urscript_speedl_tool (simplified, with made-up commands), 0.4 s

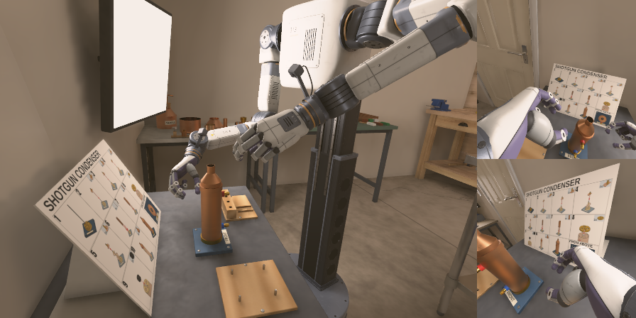R -147 367 764, 42 64 -64, -84 0 -54, 35, tips 15 21 124, 24 71 125, 7 72 125, -10 40 66, -22 39 60. L 24 168 569, -53 73 42, 67 5 74, 38, tips 15 -21 124, 23 -73 126, 7 -73 126, -10 -40 66, -22 -39 59. Base. Camera 464, 1 31 95, 100 -3 0

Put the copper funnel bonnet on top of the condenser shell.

halt
